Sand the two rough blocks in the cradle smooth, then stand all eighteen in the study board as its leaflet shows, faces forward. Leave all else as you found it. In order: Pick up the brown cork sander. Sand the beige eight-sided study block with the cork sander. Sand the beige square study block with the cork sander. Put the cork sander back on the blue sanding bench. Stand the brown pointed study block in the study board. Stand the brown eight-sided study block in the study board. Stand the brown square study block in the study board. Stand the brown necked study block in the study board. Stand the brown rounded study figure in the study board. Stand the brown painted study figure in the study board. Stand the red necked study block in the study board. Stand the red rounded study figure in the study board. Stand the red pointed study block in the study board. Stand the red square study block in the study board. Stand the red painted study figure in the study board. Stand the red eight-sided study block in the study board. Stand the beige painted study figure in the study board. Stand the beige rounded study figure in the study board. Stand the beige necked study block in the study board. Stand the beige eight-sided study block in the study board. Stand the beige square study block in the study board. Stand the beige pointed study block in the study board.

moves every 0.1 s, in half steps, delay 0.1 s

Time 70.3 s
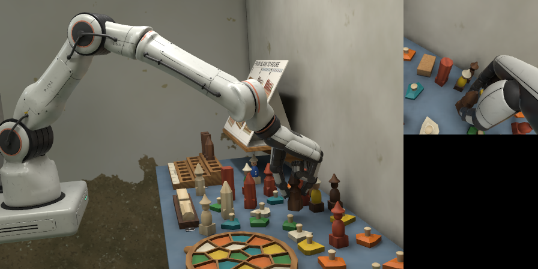C510 R553579542496598520599501517012t521543676i522589677m510563591r486558581l469559573e433477544

R477422564502506506500
R471436578502510508500
R465450588502512510500r500502499
R463462590500512510500
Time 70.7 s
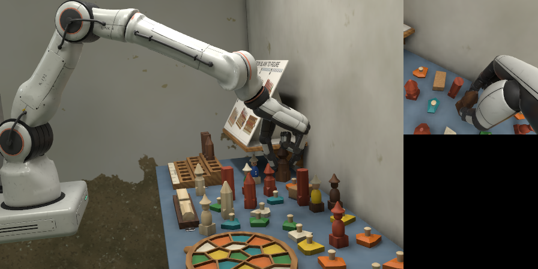C510 R547567556493597521599505510013t521543676i522589677m510564589r486560580l469559572e423468552

R461472594500512510500
R457478597500514510500
R457482597498514510500
R455486597498516508500
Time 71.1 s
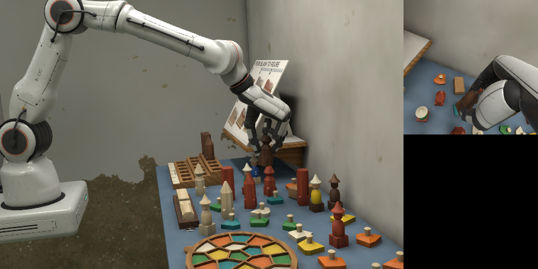C510 R538562577489597522599512499013t521543676i522589677m510564589r486561579l469559572e414462561

R453492597496518508500
R453494597496518506500
R453496595494520506500
R451498595494522506500
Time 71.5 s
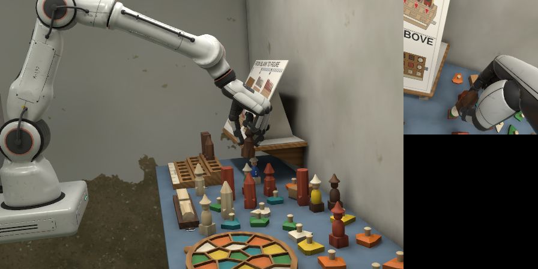C510 R527561601488597520597516481013t521543676i522589677m510564589r486561579l469559572e406459567

R451498597494522502500
R451498595494522500500
R453498597494522500500
R453500595494522498500
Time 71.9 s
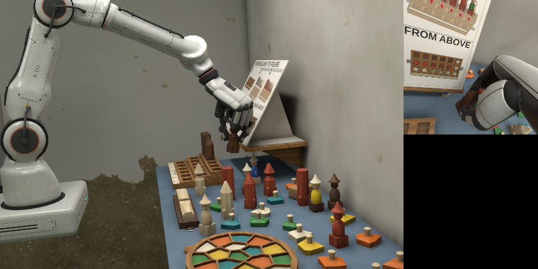C510 R518561619492598517593514466013t521543676i522589677m510564589r486561579l469559572e402458574

R453500597494522494500
R455500597496522492500
R455500599498522492500
R457504595500520492500
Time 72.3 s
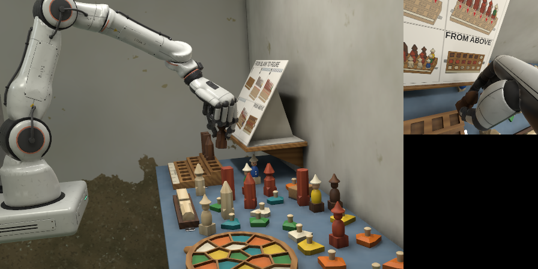C510 R509561641501599514586506449013t521542676i522589677m510564589r486561579l469559572e401460582

R459516592502518490500
R461528586504518490500
R471546562504512492500
R482560536502506496500
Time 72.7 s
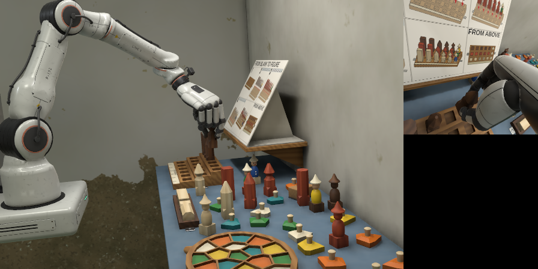C510 R502567659512598514579500439013t521542676i522589677m510564589r486561579l469559572e403464593

R492554512
R498536500502500500500
R498516496
hold
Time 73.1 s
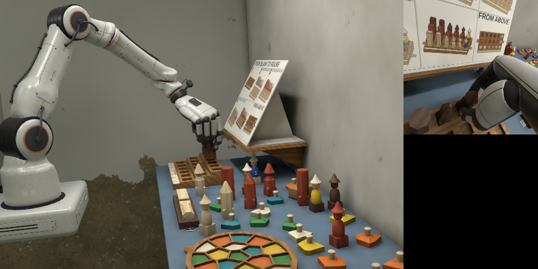C510 R501577661512598515578499438013t521542676i522589677m510564589r486561579l469559572e405466597

hold
R500496498
hold
R500502496
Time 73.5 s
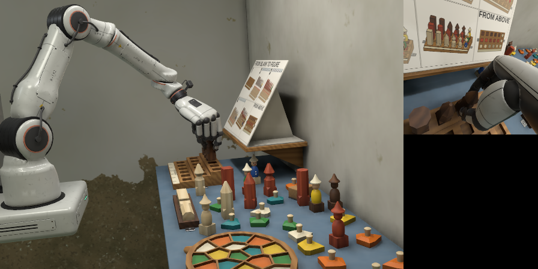C510 R501576661512598515578500438013t521542676i522589677m510564589r486561579l469559572e405466597

R502506494502500500500
R502508496
R500506498
R498508498
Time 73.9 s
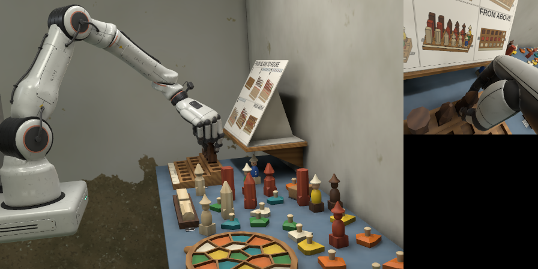C510 R502578661512598516578500438013t521542676i522589677m510564589r486561579l469559572e406467597

R498510498
R498512498
R498512498t503520495i502483495
R498508498
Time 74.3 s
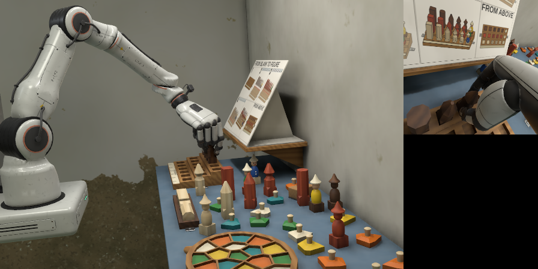C510 R501582661512598516578500438012t522543676i522589677m510564589r486561579l469559572e406468598

R498504498
R498502498
hold
hold
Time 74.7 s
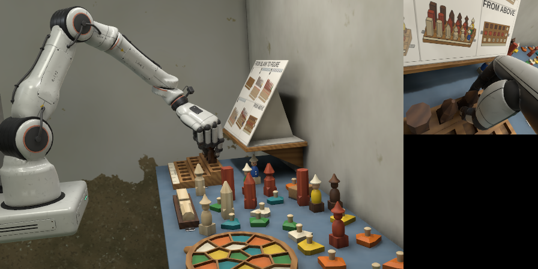C510 R501582661512598516578500438012t522543676i522590678m510564589r486561579l469559572e407468599

hold
hold
R500498496
R500498494
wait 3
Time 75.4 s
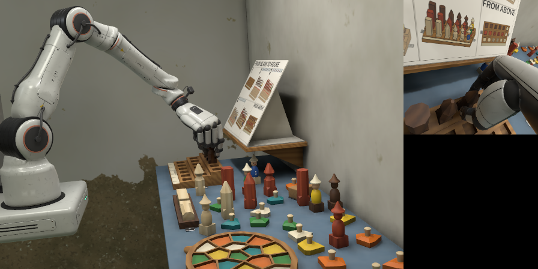C510 R501582661512598516578500438012t522543676i522590678m510564589r486561579l469559572e407468598

Rt501509498i501491498
Rt500501500i500499500
Rt500499500i500501500
Rt500499500i500502500
Rt500499500i500502500
Rt500498500i500503500
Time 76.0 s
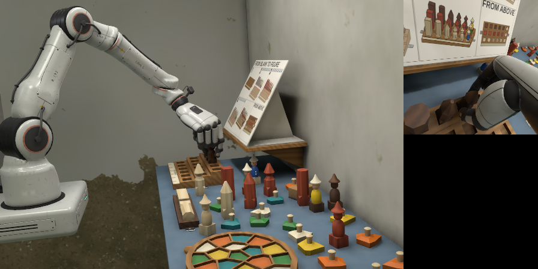C510 R502582660512598516578500438016t522541677i522592678m510564589r486561579l469559572e407468598

Rt500493500i500506500m500499506r500497504l501498505
Rr500496505l500498505
Rt500496500m499498512r500499507l501498508
Rm499499509r500499505l501499506
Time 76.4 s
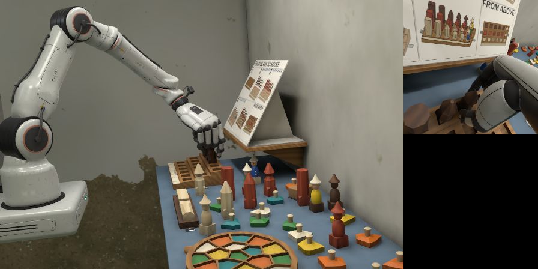C510 R502582660512598516578500438024t521534677i522598678m510562594r486558584l469557576e407468598

R498482498m499500507l500500504
R498456498m500500503r500500503l500500502
R500430498m500500503r500500503l500500503
R500410498
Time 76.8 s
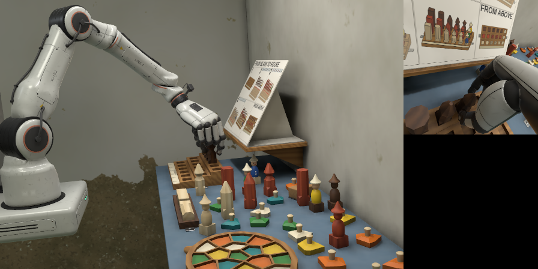C510 R501576660512598516578500438025t521534677i522599678m509561603r486558589l469557582e404466596

R506414488m500501502r500500503
R516438468500502500500r500500503l501499501
R529466442500506500500
R539486418502508500500r500499502
